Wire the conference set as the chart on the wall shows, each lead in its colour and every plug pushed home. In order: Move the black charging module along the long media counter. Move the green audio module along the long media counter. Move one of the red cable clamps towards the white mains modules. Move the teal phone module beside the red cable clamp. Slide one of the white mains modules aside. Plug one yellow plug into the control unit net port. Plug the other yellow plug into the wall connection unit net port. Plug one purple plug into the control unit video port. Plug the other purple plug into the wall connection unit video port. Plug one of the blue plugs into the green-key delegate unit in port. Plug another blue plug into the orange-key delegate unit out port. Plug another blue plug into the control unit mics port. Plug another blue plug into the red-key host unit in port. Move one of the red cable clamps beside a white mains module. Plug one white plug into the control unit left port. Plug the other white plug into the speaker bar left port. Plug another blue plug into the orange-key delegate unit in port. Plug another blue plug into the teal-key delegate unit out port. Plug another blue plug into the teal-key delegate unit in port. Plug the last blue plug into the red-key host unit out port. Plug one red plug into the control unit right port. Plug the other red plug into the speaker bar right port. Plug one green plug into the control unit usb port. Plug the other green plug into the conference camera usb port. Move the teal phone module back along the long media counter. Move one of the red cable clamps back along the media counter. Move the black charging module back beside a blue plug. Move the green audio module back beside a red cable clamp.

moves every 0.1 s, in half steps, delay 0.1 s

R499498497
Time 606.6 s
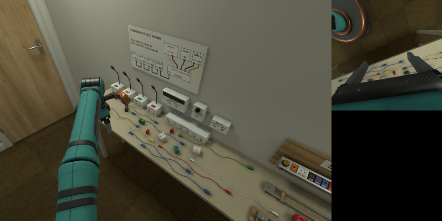C541 R432652396500600500432500574110

R499498497 B500504500
B499513500
B498527499
B496541499
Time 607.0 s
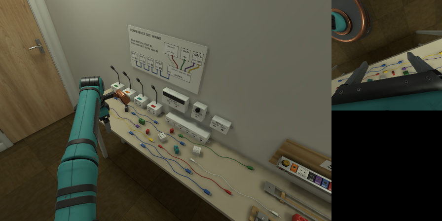C541 R430651398500600500432500574110

B496553499
B495561499
B495567499
B494569499
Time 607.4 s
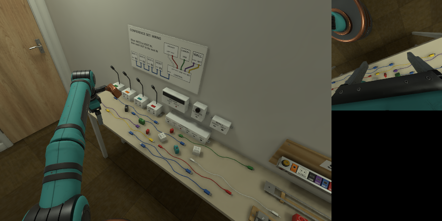C541 R415652412500600500433500574110

B495568499
B495562499
B496555499
B496544499
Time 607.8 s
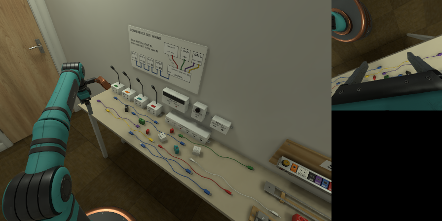C541 R396652431500600500433500574110

B498532499
B499517500
hold
hold
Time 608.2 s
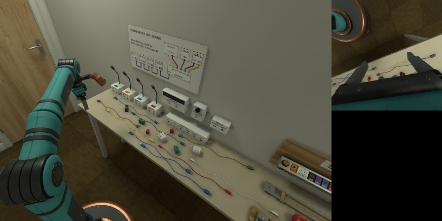C541 R388652438500600500433500574110

hold
hold
hold
hold
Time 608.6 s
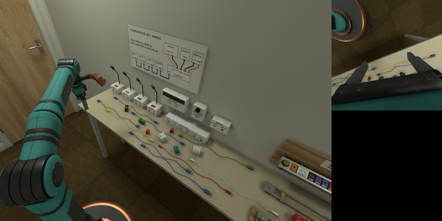C541 R388652438500600500433500574110

R501498498500500500460
R508506509503496497460
R520518523506490496460
R535536543509482490460
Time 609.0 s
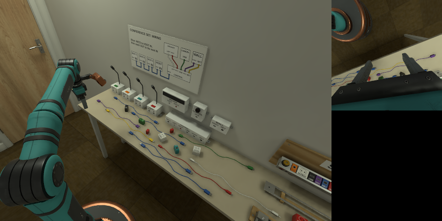C541 R389652439500600500432500574074

R550550560513476487474
R561562577518470485500
R570570588520466483500
R574576595522464484500
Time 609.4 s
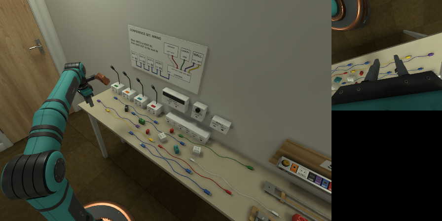C541 R396660448506600507424500565040

R577578601525462483500
R578580603526462485500
R577578601528462486500
R577578601528462486500
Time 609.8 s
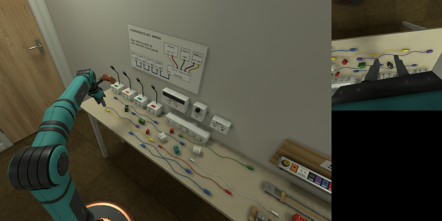C541 R407672464511597520412500548040

R574578602529462488500
R574576602528462490500
R574578602530462491500
R572576601530462493500
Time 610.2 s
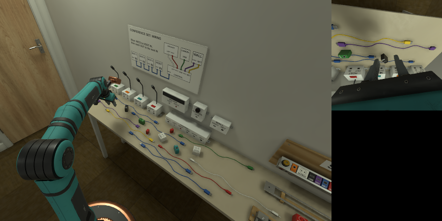C541 R419684479511593535405500530040

R571574599532462493500
R565568592528464497500
R558560582526470498500
R544544560520478498500
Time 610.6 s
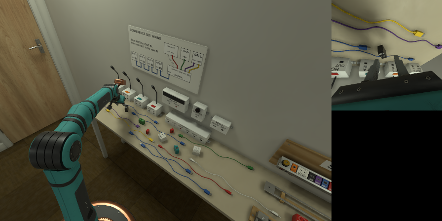C541 R429696495505586550401500510040

R531530541515484499500
R518516523
R511506512506494500500
R506502506
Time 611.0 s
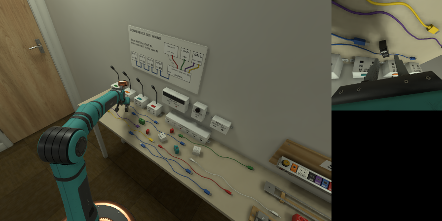C541 R434702502501582557400500502040

hold
hold
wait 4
R499494496
hold
